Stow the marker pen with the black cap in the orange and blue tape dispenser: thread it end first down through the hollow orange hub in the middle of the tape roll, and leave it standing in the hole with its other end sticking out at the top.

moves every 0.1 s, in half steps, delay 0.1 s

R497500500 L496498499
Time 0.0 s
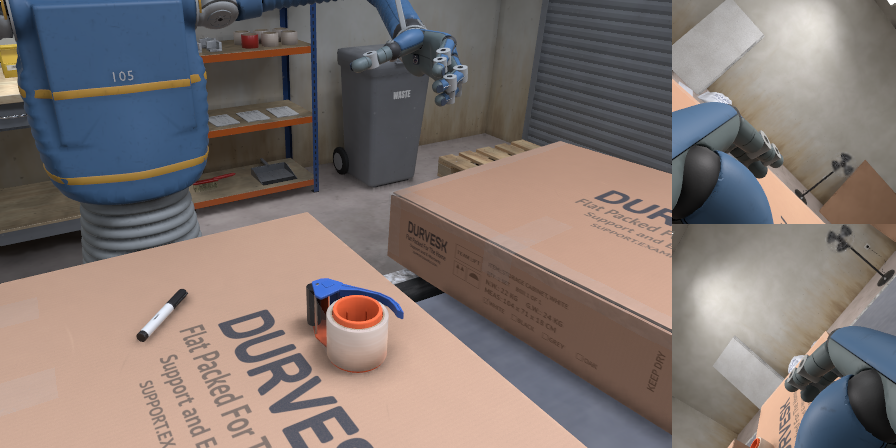C526 R325565484599509515514505401154t526483696i537667699m507668700r478668694e262464528 L532555535440517422421502561154t526517696i537333699m507332700r478331694e521523709

Li499500500m500503500
Li496500500m500531498r500517502
Li493500499m501569477r500566490
Li492500499m503585440r502593454
L497500498i494499499m503561433r504579417
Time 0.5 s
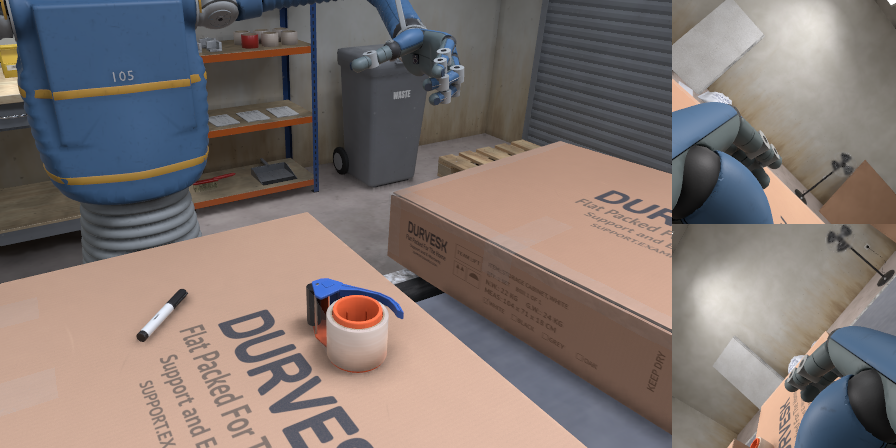C526 R325565484599509515514505401154t526483696i537667699m507668700r478668694e262464528 L532555536440516422421501561140t526517696i533334698m507369695r478358695e521523709

Lm503526453r504536427
Lm501506482
Lm500502490r500499489
Lm500500493
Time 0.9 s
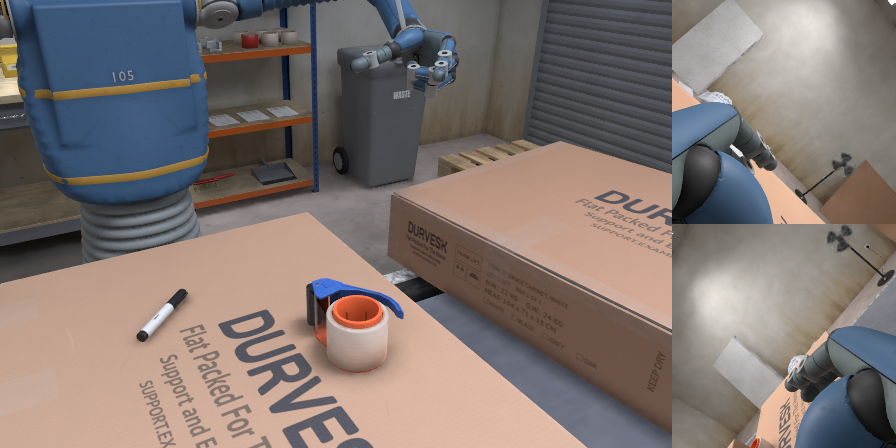C526 R325565484599509515514505401154t526483696i537667699m507668700r478668694e262464528 L532556535440517422421501561111t527518696i527332697m511430626r482436608e521523709

Lr500500499
L493498495498502496500t500494502i499515503
L484500488495506489500t500488502i499520503
L470504476491512481500i500517501
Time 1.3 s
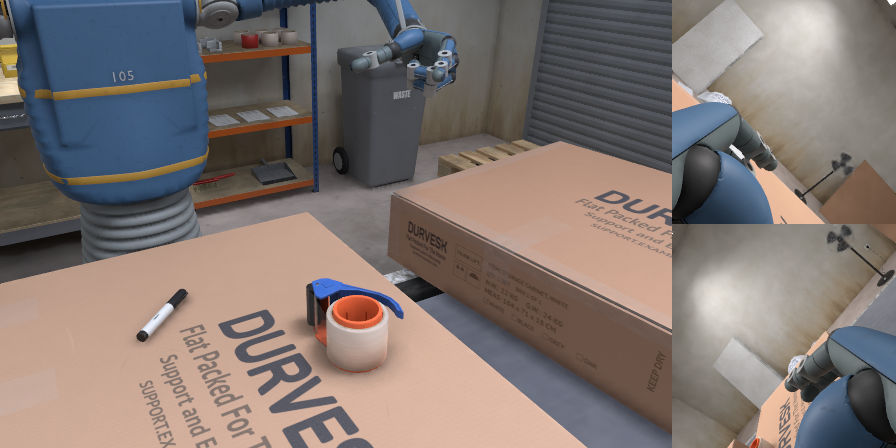C526 R325565484599509515514505401154t526483696i537667699m507668700r478668694e262464528 L532555535439517422421503562103t527515697i526342699m511430620r482435607e522523708

L453510462485518472500t500488500i500510500
L441514451483522466500t500490499i500510499
L432518444481522462500t500490500i500512500
L427518441481524462500t500489500i500512500
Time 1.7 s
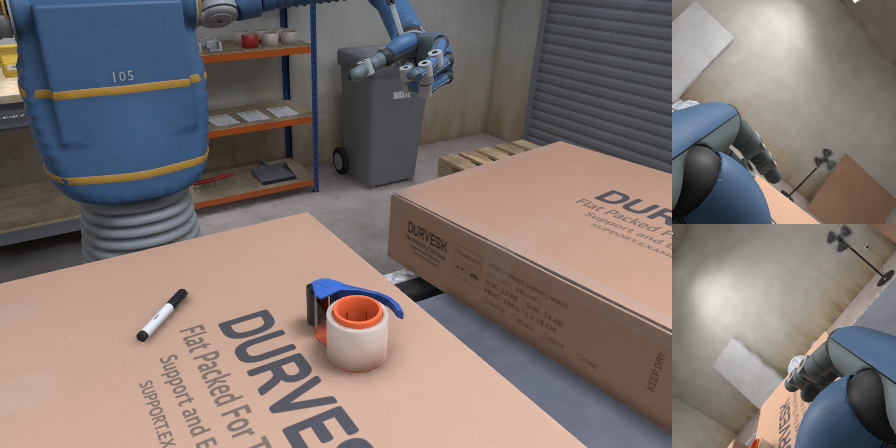C526 R325565484599509514514505401154t526483696i537667699m507668700r478668694e262464528 L526557531435520426428516568081t527500698i526357700m511430620r482435607e523523702

L422520440479524461500t500488500i500513500
L422520440479524461500t500489500i500512498
L421522442481524462500t500490500i501512491
L421522442481524462500t500490500i503512483
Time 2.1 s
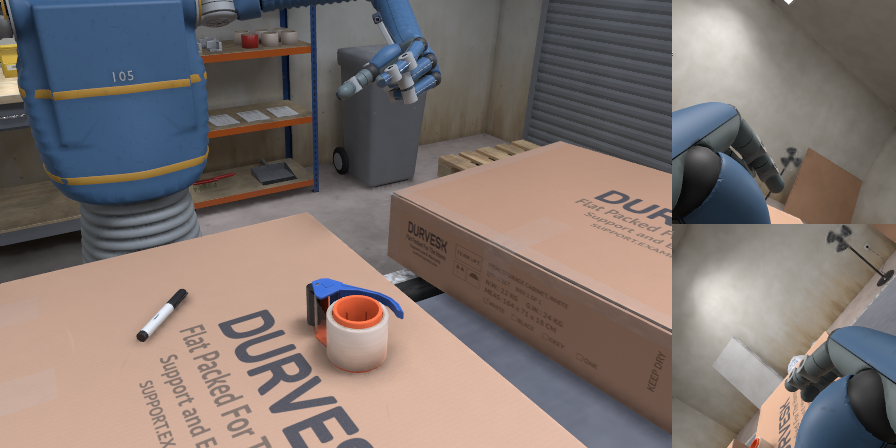C526 R325565483599509514514505401154t526483696i537667699m507668700r478668694e263464528 L513561521430528434447541574056t527485698i527376698m511430620r482435607e525523684

L421524442481524462500t500490499i504511482
L421526442481524462500t500490494i502509488
L421528442481524462500t501490488i501503495
L423528443479524461500t502489481i500502499
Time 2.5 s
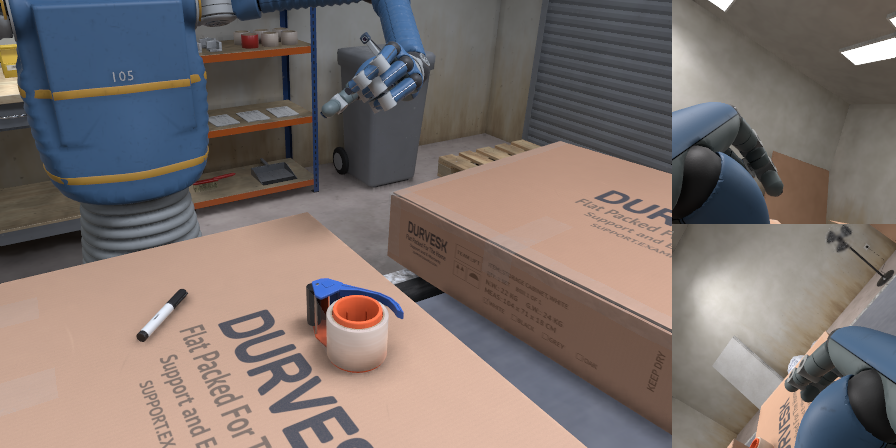C526 R325565483599509514514505401154t526483696i537667699m507668700r478668694e263464528 L501566512428536441468558575036t527472695i530391679m511430620r482435607e525524668

L423528443479524461500t502489483
L422530445479524461500t500493496i500503499m500500499r500500499
L422530445481524462500t499504505i500501500r500500499
L422532445481524462500t500500498r500500501e475500404
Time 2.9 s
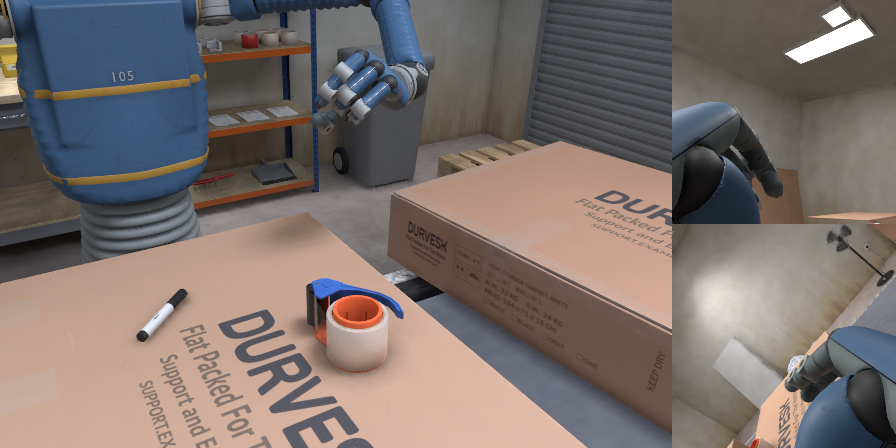C526 R325565483599509514514505401154t526483696i537667699m507668700r478668694e263464528 L489571503429545446493571570023t529460680i531392678m511430620r482435606e523525653

L423534446481524462500t501497495r500500501e472502404
L423534446480524459500t501498496
L423536446480524459500t501496499i501505499m500500497r500500497
L423538446480524459500t500498499i500499500m500500501r500500499
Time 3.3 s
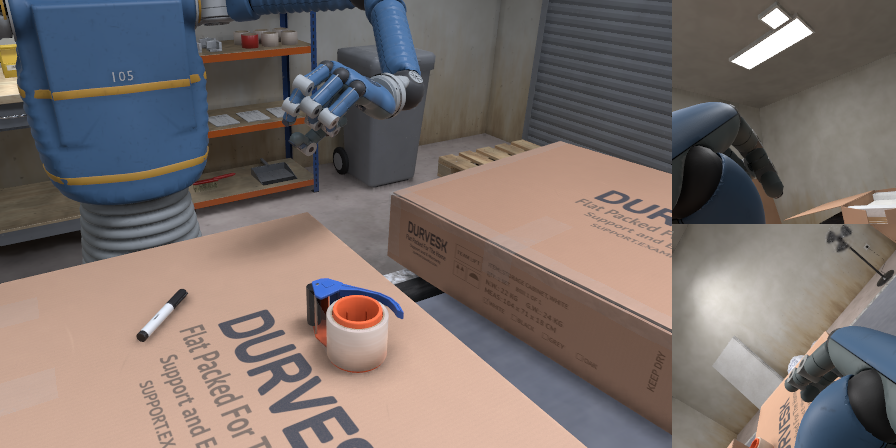C526 R325565483599509514514505401154t526483696i537667699m507668700r478668694e263464528 L478577494433555450518578560023t529460677i531392678m511430619r482435607e518525637

L424540449482524460500t500498498i500503499m500500499r500500498
L425540447481524462500t500500499i500497500m500500502r500500502
L424542449481524462500i500498501
L425544450479524461500
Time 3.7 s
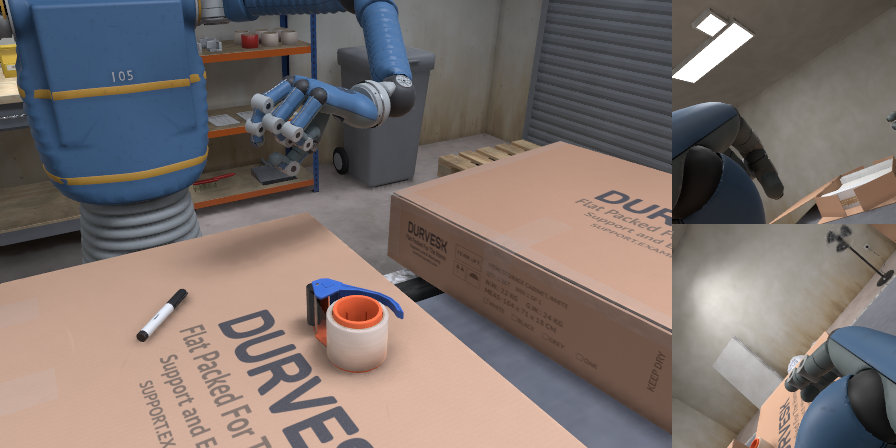C526 R325565483599509514514505401154t526483696i537667699m507668700r478668694e263464528 L467584486439563453543577547021t530458676i531393678m511430619r482436606e511526622

L425546450480524459500
L427546451480524459500
L427548451480524459500
L429552452480524459500
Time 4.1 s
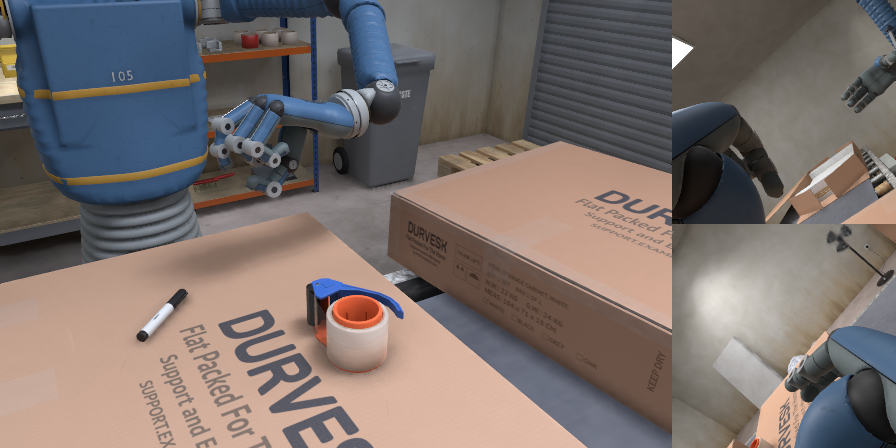C526 R325565483599509514514505401154t526483696i537667699m507668700r478668694e263464528 L457591479446570453562571534022t530458676i531391679m511430620r482435607e504527612

L430554453480524459500
L432558454480524459500
R497500500 L432560457480524459500
L434562458480524459500
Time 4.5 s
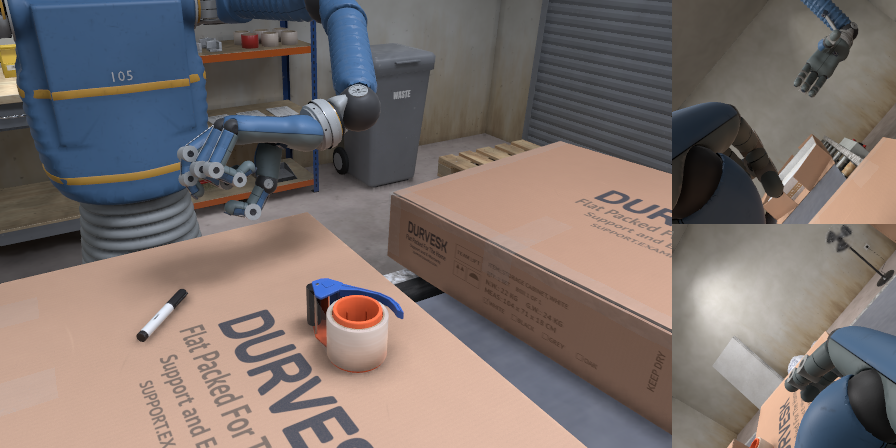C526 R325565483599509514514505401154t526483696i537667699m507668700r478668694e263463528 L446602470456576452582556514022t530458676i531391679m511430620r482435607e491529597

L437566461480524459500
L441568463479524461500
L444572465479524461500
L449574469477524459500
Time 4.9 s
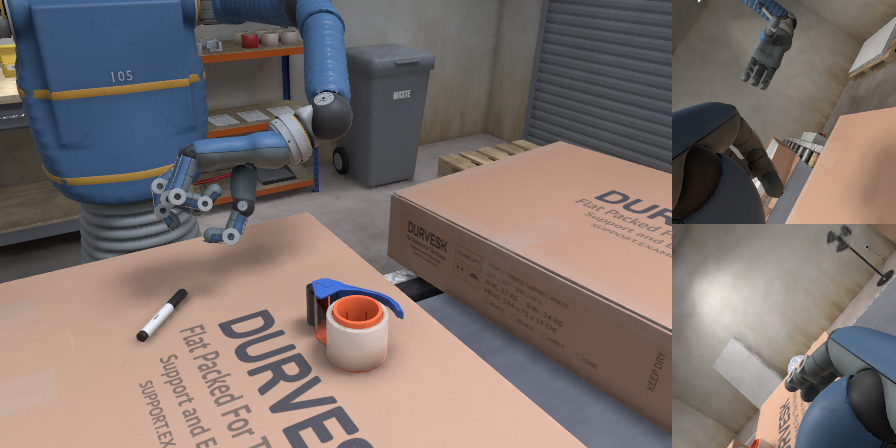C526 R325566483599509514514505401154t526483696i537667699m507668700r478668694e263463528 L437613464466579449593537496022t530458676i531391679m511430620r482435607e480533587

L454574472478524458500
L462572478481522462500
L467566484484518467500
L478556489488514475500
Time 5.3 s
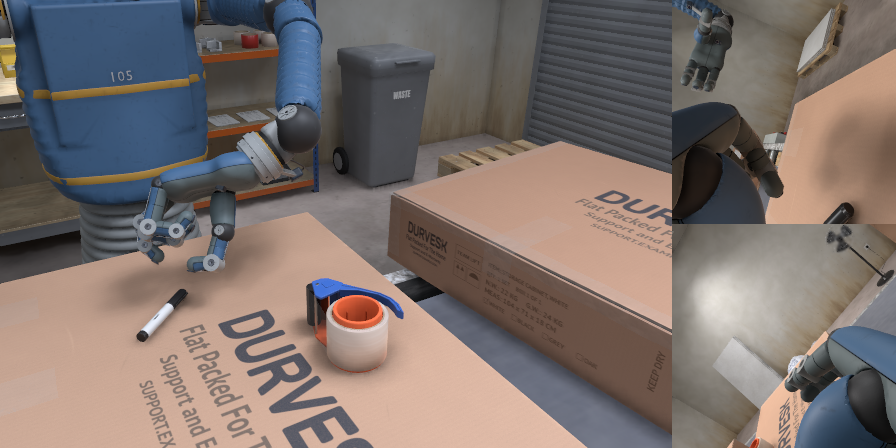C526 R325565483599509514514505401154t526483696i537667699m507668700r478668694e263463528 L431625459476579444597516480022t530458676i531391679m511430620r482435607e471535581

L485542494
L490528497
hold
hold
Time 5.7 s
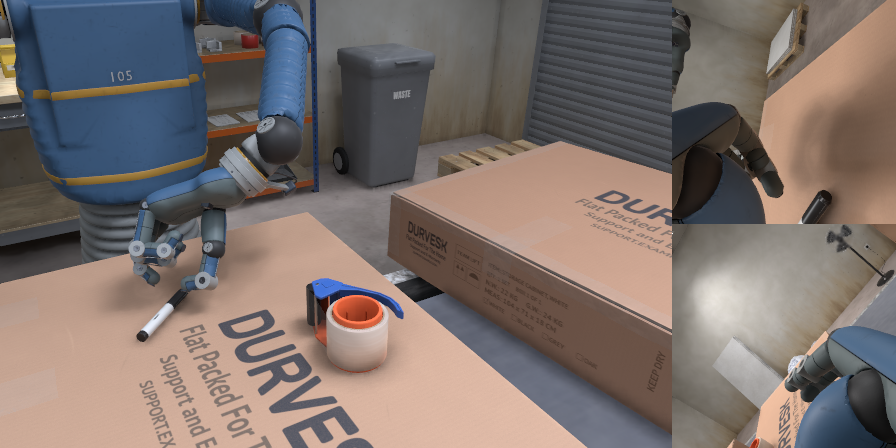C526 R325565483599509514514505401154t526483696i537667699m507668700r478668694e263463528 L429631457480579442597506475022t530458676i531391679m511430620r482435607e468537580

hold
hold
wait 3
L494496501
hold
